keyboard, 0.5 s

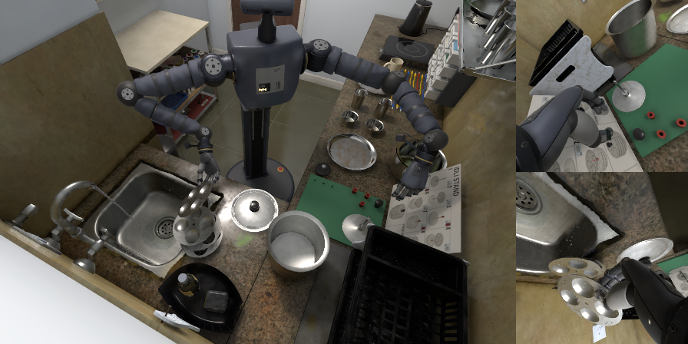R -224 892 574, -20 1 -98, 49 87 -9, 0, tips 16 42 123, 21 54 125, 4 51 125, -12 49 120, -27 57 108. L 546 835 518, 0 100 0, 50 0 86, 34, tips 15 -22 124, 24 -71 125, 6 -71 125, -10 -40 66, -21 -39 59. Base. Camera 1028, 1 81 59, 100 -1 0

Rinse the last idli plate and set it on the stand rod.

R> d88 r18 w3 k11 q16 j7 L> x1
